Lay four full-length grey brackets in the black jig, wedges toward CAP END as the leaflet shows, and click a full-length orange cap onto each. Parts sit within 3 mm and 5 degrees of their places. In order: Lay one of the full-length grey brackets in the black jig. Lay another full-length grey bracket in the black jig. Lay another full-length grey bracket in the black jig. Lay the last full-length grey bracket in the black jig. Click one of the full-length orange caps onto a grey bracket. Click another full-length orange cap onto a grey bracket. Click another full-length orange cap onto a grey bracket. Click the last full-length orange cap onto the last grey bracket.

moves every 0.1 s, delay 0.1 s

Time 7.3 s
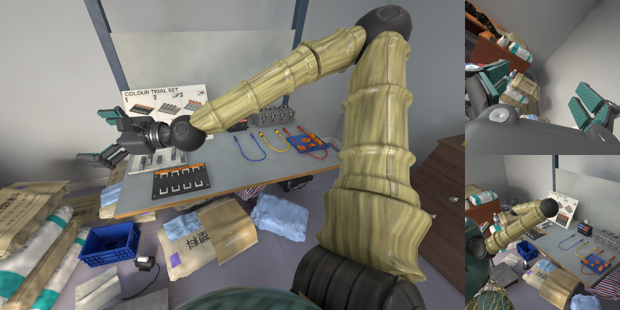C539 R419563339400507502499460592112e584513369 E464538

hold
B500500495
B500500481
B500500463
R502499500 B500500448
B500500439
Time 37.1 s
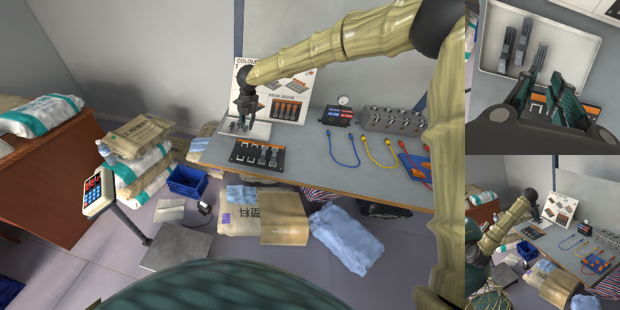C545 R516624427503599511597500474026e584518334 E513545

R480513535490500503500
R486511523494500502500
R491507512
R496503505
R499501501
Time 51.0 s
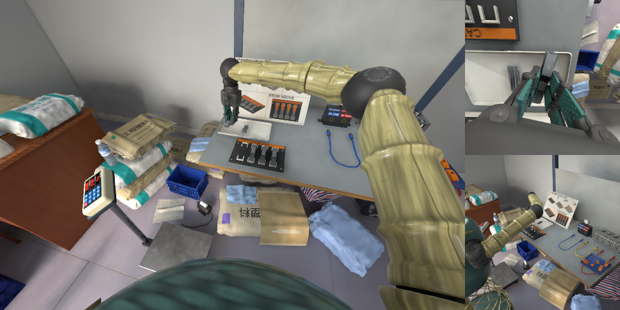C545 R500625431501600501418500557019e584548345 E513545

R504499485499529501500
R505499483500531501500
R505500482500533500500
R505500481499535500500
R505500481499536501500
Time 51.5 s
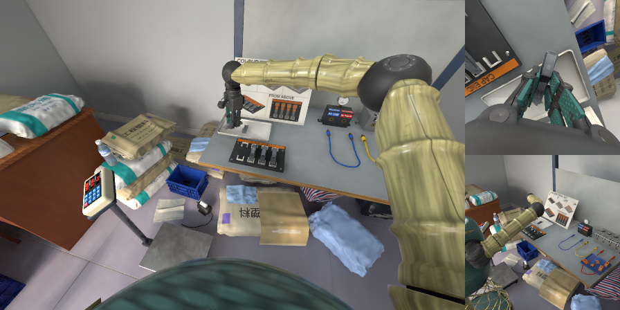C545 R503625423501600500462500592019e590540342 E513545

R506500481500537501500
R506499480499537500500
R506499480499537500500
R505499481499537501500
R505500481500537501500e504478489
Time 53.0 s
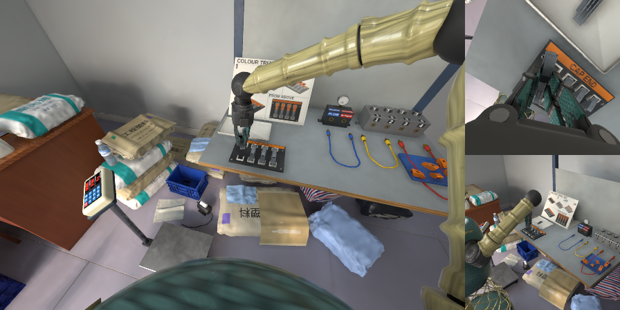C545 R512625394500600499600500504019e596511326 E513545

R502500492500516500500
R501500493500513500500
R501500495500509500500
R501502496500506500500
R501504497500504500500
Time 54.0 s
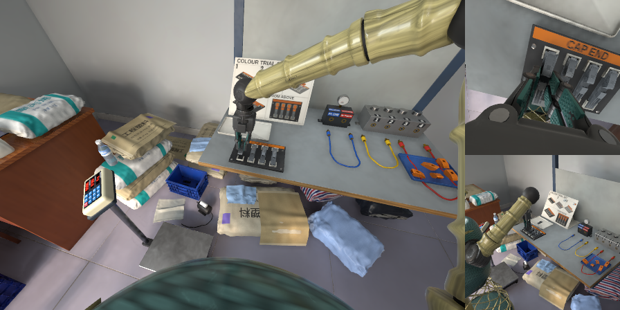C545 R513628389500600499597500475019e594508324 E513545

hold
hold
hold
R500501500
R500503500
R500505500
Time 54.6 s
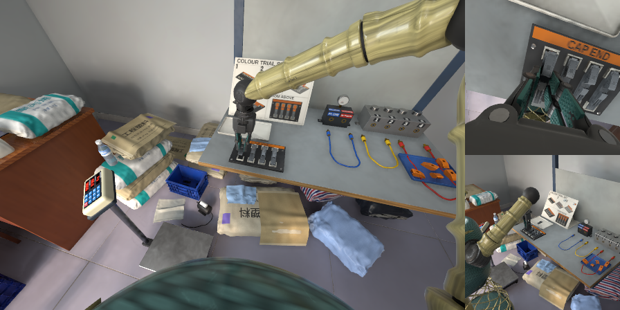C545 R513629390500600499597500476019e594508325 E513545

R500507500
R501509500
R501509500
R500508500
R499506500
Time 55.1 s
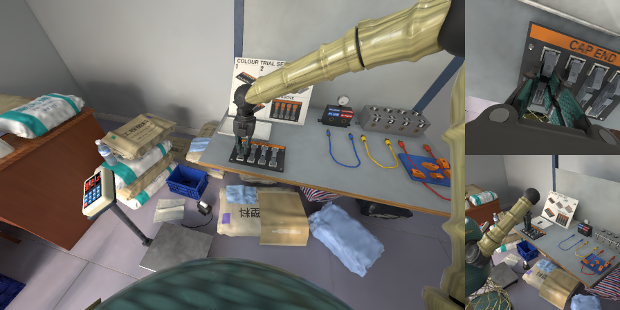C545 R514634390500600499597500476019e594510326 E513545

R499505500
R500503500
hold
hold
R500501500500500500512
hold
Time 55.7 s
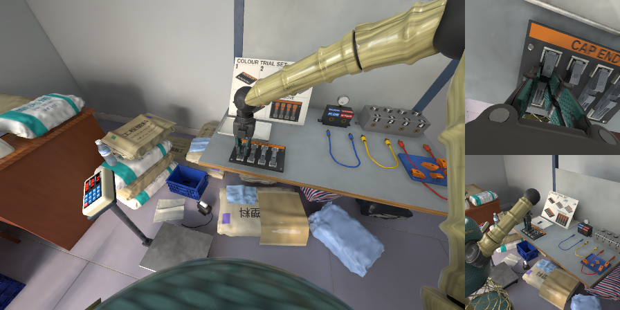C545 R513635390499600499597500476019e594511327 E513545

hold
hold
R500499499
R500496499
R501486500
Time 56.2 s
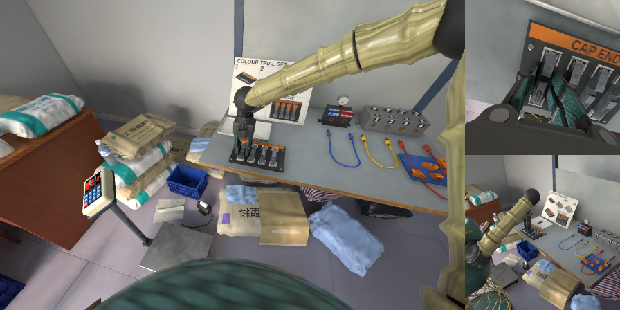C545 R514635389500600499597500476031e594511326 E513545

R503474500501501500500e503485488
R507466498501502500500e507480483
R513464497501504500500
R522470497502506501500
R532481495503508501500
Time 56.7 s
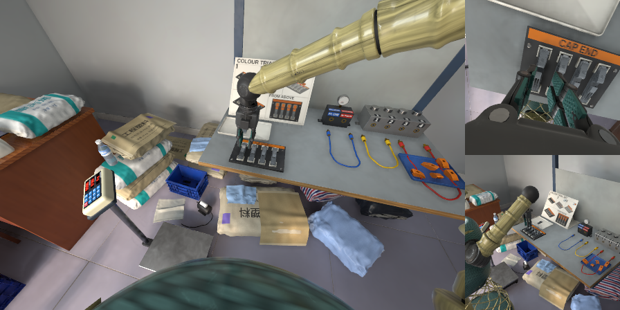C545 R518620389499600501596501471031e600501317 E513545

R541491493504511501518
R548496493505514501500
R555499492505515501500
R562500491505517501500
R566500490505518501500
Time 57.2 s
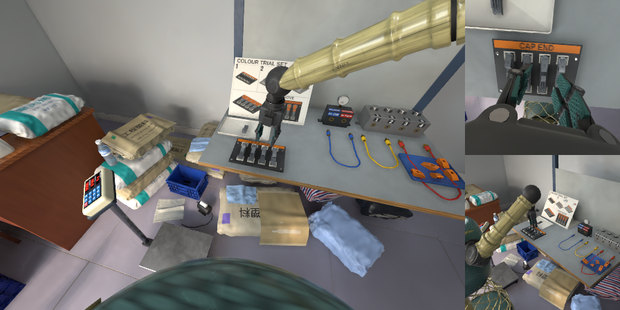C545 R543616386498600510586507450049e617495302 E513545

R567500490505518501500e529489463
R567500490504518501500
R566500490504518500500
R568500490503519500500
R568500489502519500500
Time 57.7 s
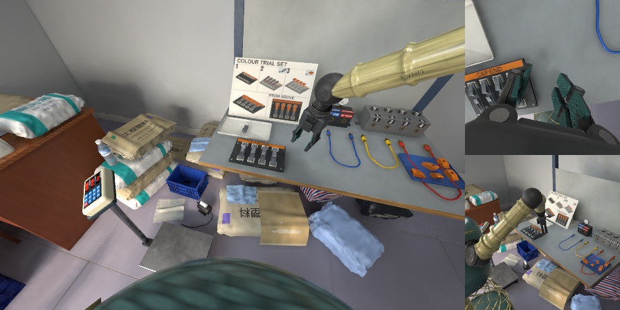C545 R579616381501598519564514425049e633491282 E513545

R568499490502519499500
R568499490502519497500
R567499490501519496500
R568499490501519494500
R569501490500520493500e494490491
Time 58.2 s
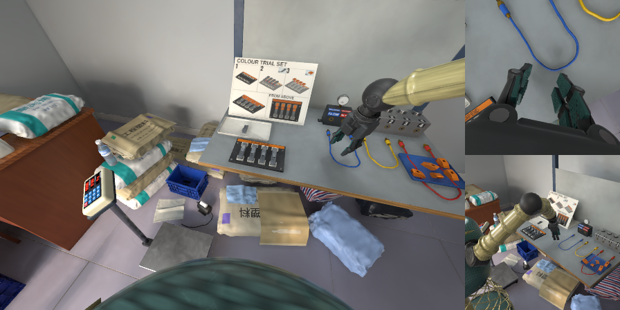C545 R616616375510597520535516408049e641490268 E513545

R568501490499520491500e489489499
R568502491498520490500e487491506
R568503490497520489500e486494512
R568505490496520489500
R565505490495519489500
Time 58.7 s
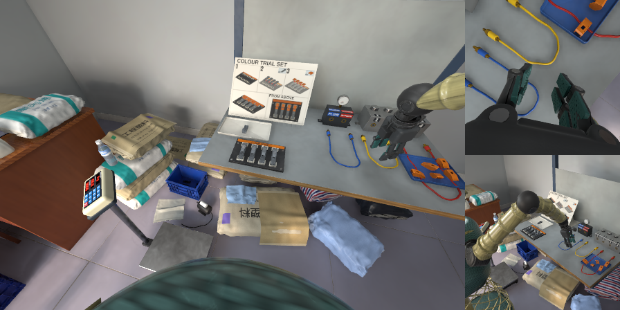C545 R653618370531594511501511401049e638488270 E513545

R559506492494517490500
R553506493493515491500
R546506494493513492500
R537505495495511493500
R526504496496508494500
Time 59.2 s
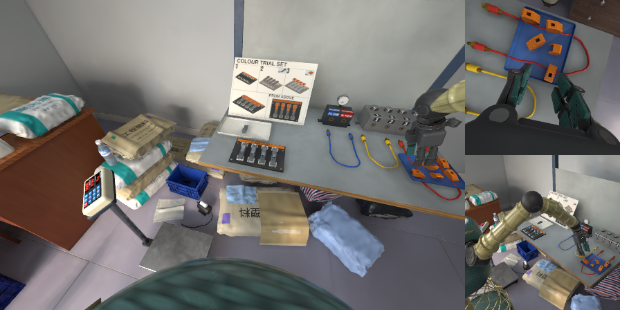C545 R682621366545589490474502404049e636493281 E513545

R517504497497505496500
R510503499498503498500
R505502500
R502500500499500499500
hold
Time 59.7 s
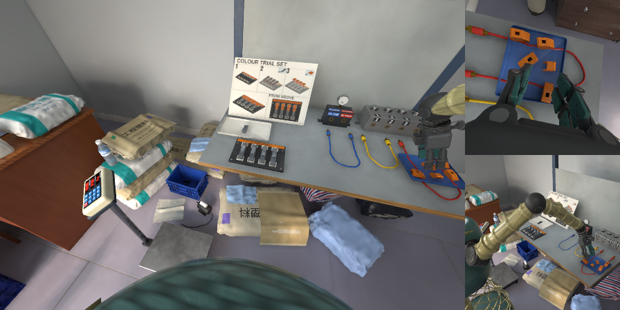C545 R690624365548586483467500406049e636496285 E513545

hold
hold
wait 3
R498499500
hold
hold
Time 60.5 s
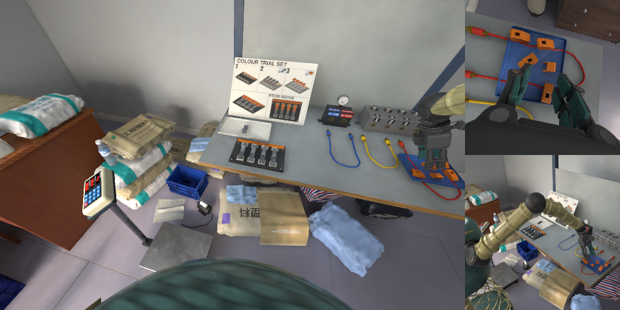C545 R690623365548586483467500406049e636496285 E513545

hold
R497500496500501500483
R495502492
R493505490
R492507490500500499500
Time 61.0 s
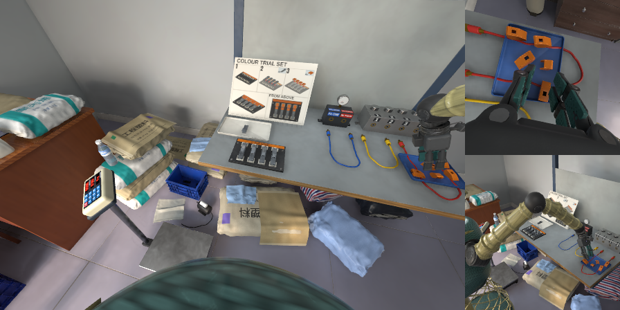C545 R688624362548586483466500406032e635495284 E513545

R493510492
R496510495
R498509497
R499507499
R499505500
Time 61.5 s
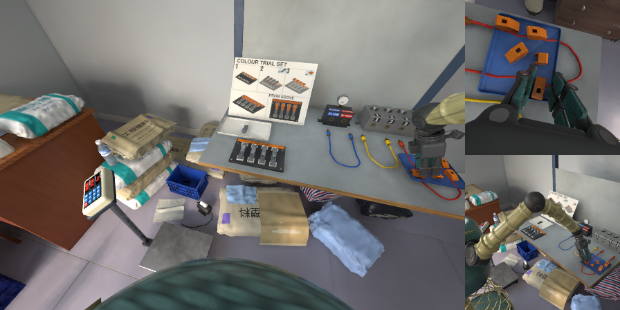C545 R686630359549585482466500406032e635495286 E513545

R499503501
hold
R500500500
R500500500501500500467
hold
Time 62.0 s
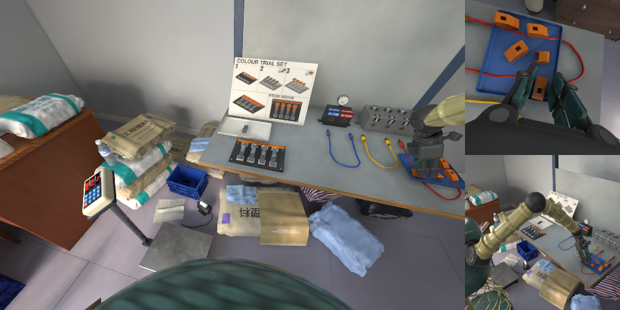C545 R686631360549585483466500406032e635496286 E513545

hold
hold
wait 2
R499496499
R499491500
R497481500
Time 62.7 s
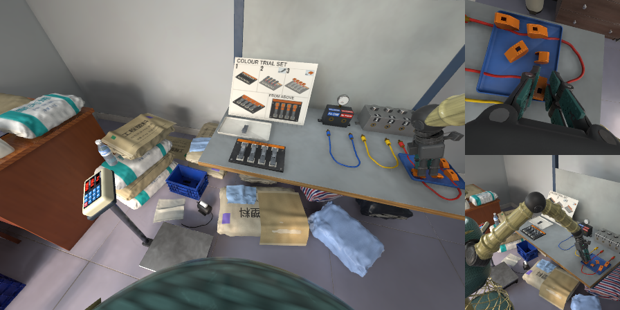C545 R686629359549586483466501406021e635495285 E513545

R494472501500499500500
R489467502499497500500
R484469504499496500500
R476480506500494500500
R470490507500492500500
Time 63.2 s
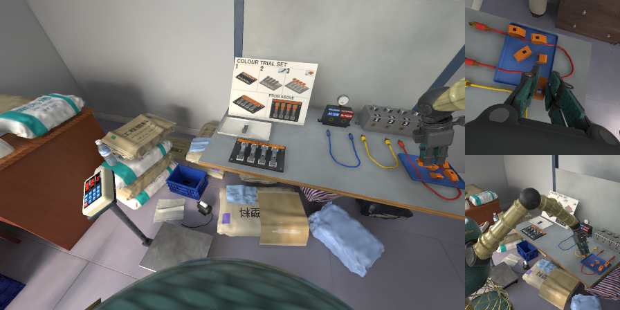C545 R679615361550586486472501404021e631487279 E513545

R463496509500489500500
R456498510500487500500
R448500511500486500500
R443499514500485500500e475488506
R440499515500483500500e474488507
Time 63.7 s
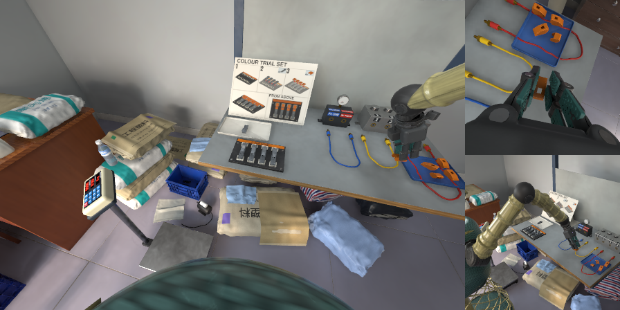C545 R654614367552585499496501400021e620480280 E513545

R437499515500482501500e475489506
R436499515500482501500e476491506
R435500516500482501500
R434500517500481500500
R435500516500481500500
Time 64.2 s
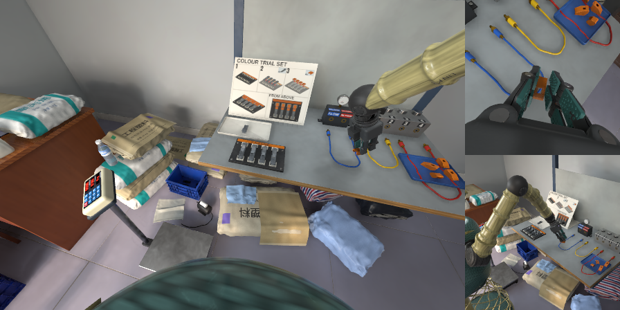C545 R620614375550585516530500405021e605475284 E513545

R434500515500481501500
R436499515500482501500
R436499516500482501500
R435500516500482500500
R435500516500482500500
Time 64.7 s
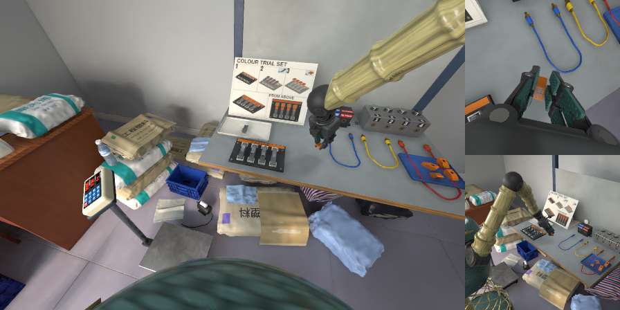C545 R585614383542585531560500420021e592474290 E513545

R435499516500481501500
R435499516501481501500e478501511
R436499516501481501500e476502512
R436499516500482500500
R440499515500483500500
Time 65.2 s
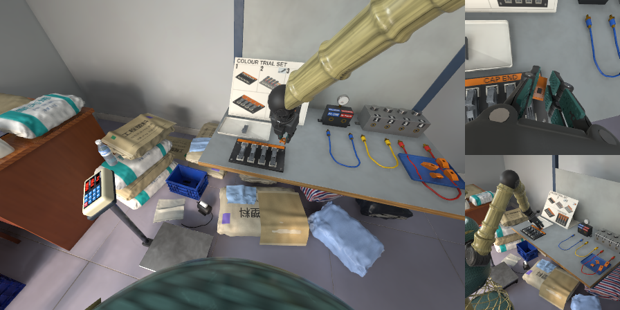C545 R550614390529585543583499445021e579475297 E513545

R444500514500484501500
R449499513501485501500
R455500512501487501500
R461499510500489501500
R470500508500491501500
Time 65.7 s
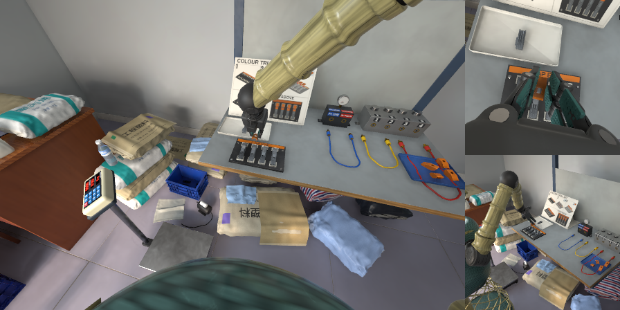C545 R523614396517586549595500468021e572479303 E513545

R478502506501493500500
R484506504501495500500e489504506
R490510503500497500500e490505506
R495514502
R498515501
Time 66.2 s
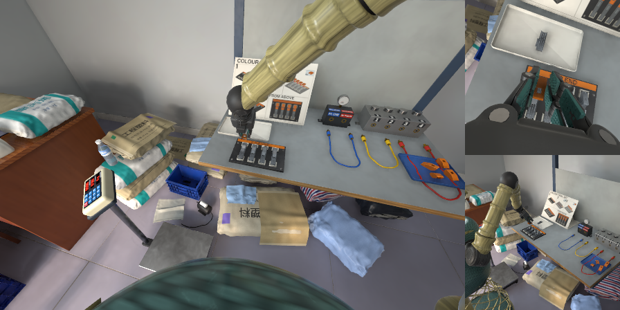C545 R516617398513586550597500476021e568481306 E513545

R499510500
R500505499
R500502499
R500502500
hold
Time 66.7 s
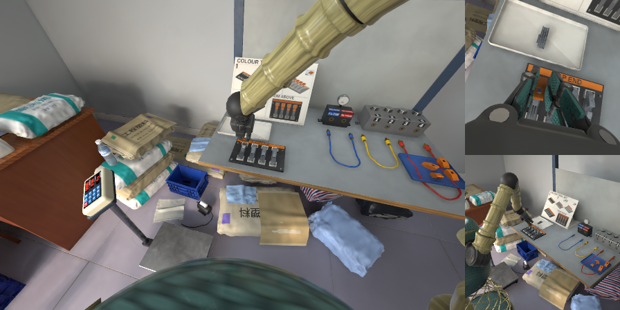C545 R515622398512586550597500476021e565483309 E513545

hold
R500500500
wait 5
R500500500
R501501500
hold
hold
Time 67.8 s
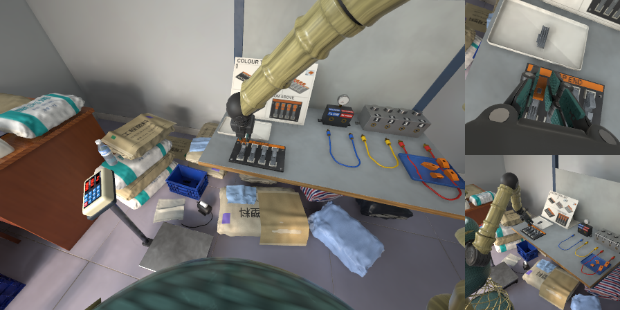C545 R516622398513586550597500476021e565483309 E513545

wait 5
R500500500
R500501501
R501503501
R501503500
R500503500
R500503500
R500504500
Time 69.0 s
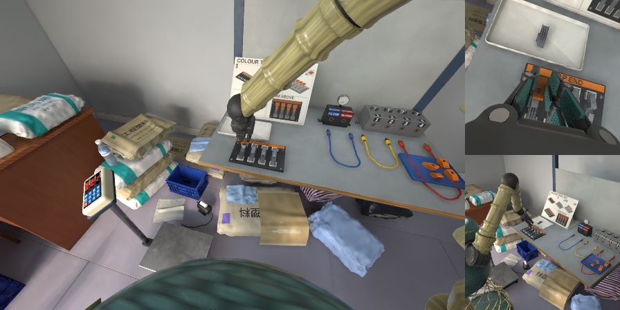C545 R516624399513586550597500476021e565484310 E513545

R501504500
R500504500
R500503500
hold
hold
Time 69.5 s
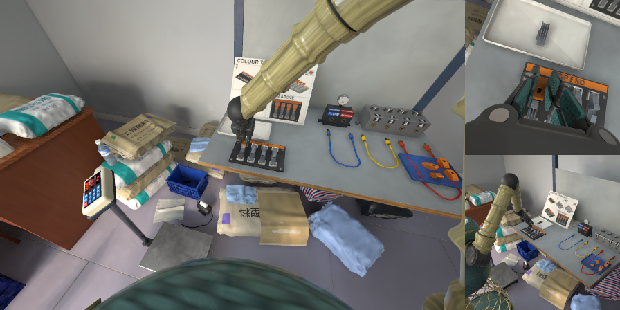C545 R516626399513586550597500476021e564485311 E513545

hold
R499502500
R499505500
R500506500
R500506500
R500507499
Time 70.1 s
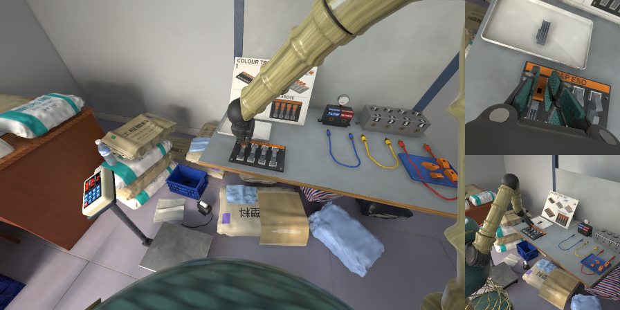C545 R516627399513586550597500476021e563486312 E513545

R500509499
R500511500
R500512500
R500512500
hold
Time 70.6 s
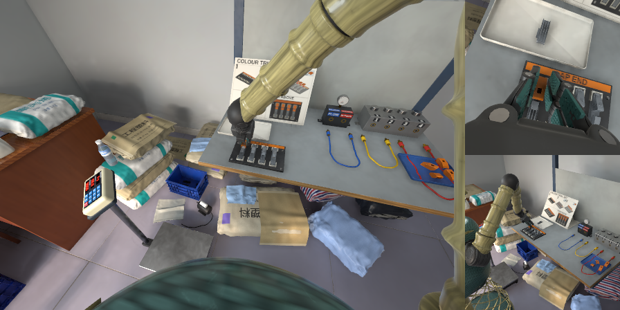C545 R516628399512585551597500476021e563486313 E513545

hold
R500507500
R500502500
R500499500
R500496500
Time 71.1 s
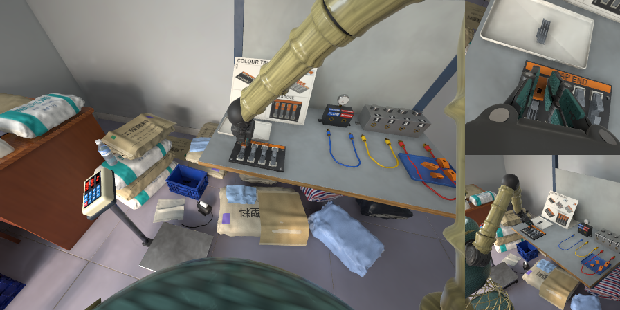C545 R516628399512586550597500476021e564486312 E513545

hold
hold
hold
R501502500
R501504500
R499503500
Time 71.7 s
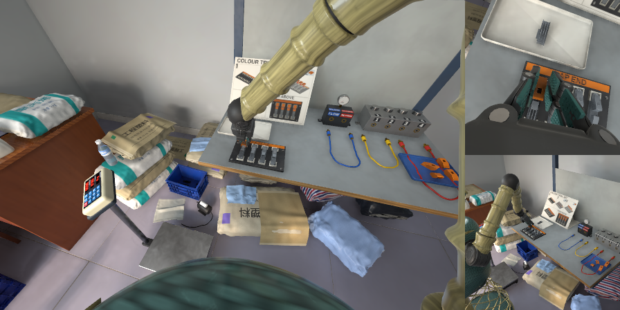C545 R516627399512586550597500476021e564486312 E513545

R499501500500500500512
hold
R500500500
hold
R500499500
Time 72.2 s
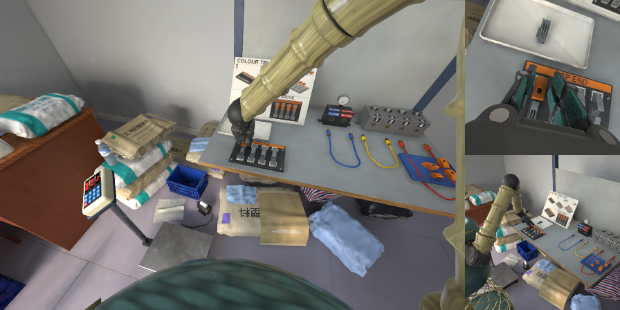C545 R516628399512586550597500476033e564486312 E513545

R500496500
R500492500500499500500
R503484499e506491490
R507478498501498500500
R513480497502496500500
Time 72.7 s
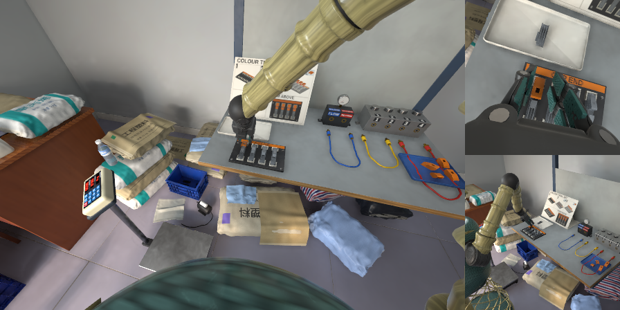C545 R518622398512585551597500477033e566483308 E513545

R520487497502494500500
R530494496502492500500
R538498495503490500500
R547499493505488500500
R553500491505486499500
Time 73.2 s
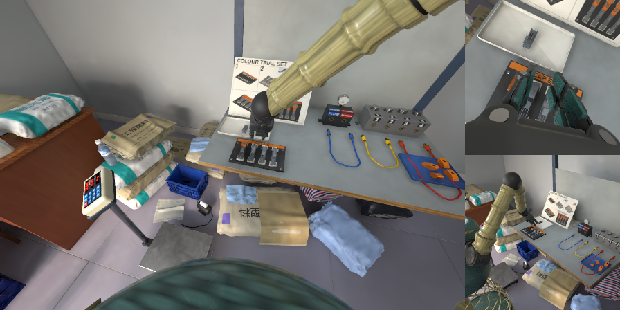C545 R535618396502582557600501494033e584479300 E513545

R560501489505484498500
R564501489505483497500
R565501489505482497500
R565500490505482496500
R564500490504484495500
